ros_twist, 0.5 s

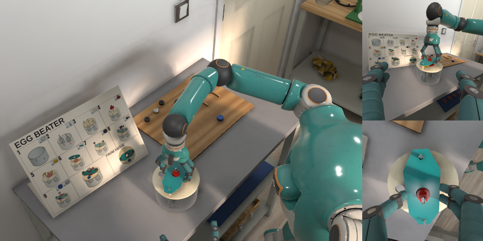R 505 -57 131, 0 0 -100, -96 29 0, 58, tips 0 -37 145, 12 38 147, -12 38 146. L 454 196 197, 36 -93 -7, -93 -37 0, 126, tips 0 75 145, 12 -74 147, -12 -74 147. Base. Camera 457 701 1170, 3 -69 -72, -100 -4 0

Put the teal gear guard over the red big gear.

right_twist: {linear: {x: 0.001, y: 0.000, z: -0.008}, angular: {x: 0.00, y: 0.00, z: 0.00}}
right_gripper: {position: 0.066}
right_thumb: {thumb_x: 0.000, thumb_y: -0.068, thumb_z: 0.016}
right_index: {index_x: 0.000, index_y: 0.058, index_z: 0.010}
right_middle: {middle_x: 0.000, middle_y: 0.058, middle_z: 0.010}
left_twist: {linear: {x: 0.000, y: 0.000, z: 0.000}, angular: {x: 0.00, y: 0.00, z: 0.00}}
left_gripper: {position: 0.126}
left_thumb: {thumb_x: 0.000, thumb_y: 0.000, thumb_z: 0.000}
left_index: {index_x: 0.000, index_y: 0.000, index_z: 0.000}
left_middle: {middle_x: 0.000, middle_y: 0.000, middle_z: 0.000}
cmd_vel: {linear: {x: 0.000, y: 0.000}, angular: {z: 0.000}}
